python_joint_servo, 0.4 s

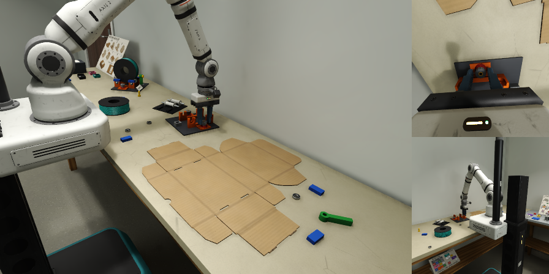R joints 7 45 108 0 27 90, 570 -61 861, 0 0 -100, -99 11 0, 33. Torso joints 571. Base. Camera -55 -822 1294, 57 68 -46, 78 -62 5
arm.servo_j([0.118, 0.789, 1.880, -0.008, 0.472, 1.570])
arm.gripper.move(0.033)
torso.move(0.571)
base.move(0.000, 0.000, 0.000)

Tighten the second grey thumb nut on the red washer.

arm.servo_j([0.117, 0.790, 1.877, -0.015, 0.476, 0.715])
